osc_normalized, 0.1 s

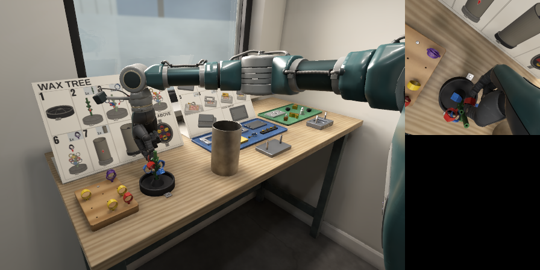R 609 -78 79, -66 16 -73, 68 -28 -68, 6, tips 14 33 123, 16 61 125, 7 46 65, -10 40 58, -22 42 53. Camera 142 304 414, 55 -73 -41, -79 -61 2

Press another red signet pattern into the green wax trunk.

[0.029, 0.011, 0.039, -0.006, -0.032, 0.001, 0.71, 0.002, -0.008, 0.001, 0.000, 0.000, 0.000, 0.000, -0.003, 0.011, 0.000, 0.000, 0.000, 0.003, -0.004, 0.009]
